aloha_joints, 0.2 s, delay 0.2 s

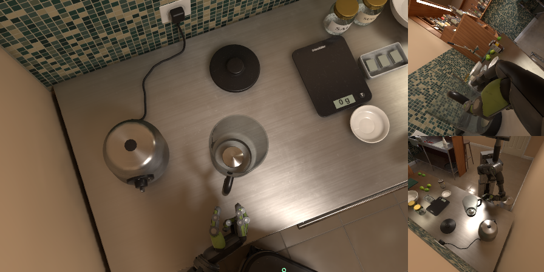R joints 128 -15 17 101 112 112 76, 410 -216 1055, 50 -85 18, -86 -51 -5, 33, tips 16 25 113, 26 73 114, 7 75 114, -12 46 64, -26 43 58. Torso joints 774. Camera 452 -149 2039, 9 -21 -97, -91 -41 1
[2.241, -0.256, 0.296, 1.760, 1.958, 1.951, 1.331, 0.39, 0.016, 0.025, 0.113, 0.026, 0.073, 0.114, 0.007, 0.075, 0.114, -0.012, 0.046, 0.064, -0.026, 0.043, 0.058, 0.774]

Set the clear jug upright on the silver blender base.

[2.236, -0.241, 0.272, 1.753, 1.934, 1.935, 1.317, 0.29, 0.016, 0.030, 0.113, 0.026, 0.068, 0.114, 0.007, 0.071, 0.114, -0.012, 0.046, 0.064, -0.025, 0.044, 0.058, 0.774]
